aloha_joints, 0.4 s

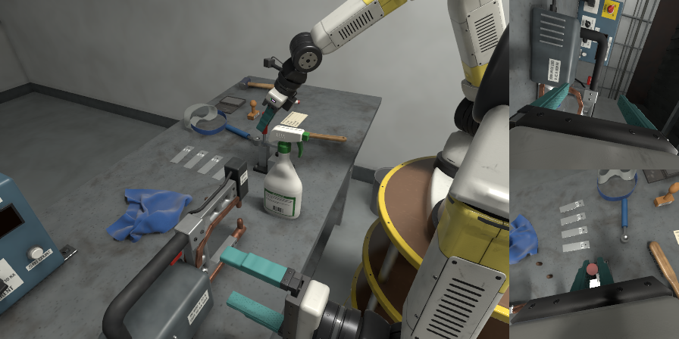R joints -40 29 -21 104 -17 27 35, 664 24 162, 46 0 -89, 0 -100 0, 18. L joints 65 31 -11 126 107 89 105, 455 543 187, 100 0 0, 0 0 100, 110. Camera 286 767 612, 39 -70 -60, -88 -47 -2
[1.133, 0.535, -0.190, 2.203, 1.860, 1.548, 1.827, 1.00, -0.695, 0.505, -0.373, 1.811, -0.303, 0.479, 0.606, 0.16]

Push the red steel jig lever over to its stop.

[1.133, 0.535, -0.190, 2.203, 1.860, 1.548, 1.827, 1.00, -0.695, 0.505, -0.373, 1.808, -0.303, 0.481, 0.606, 0.47]
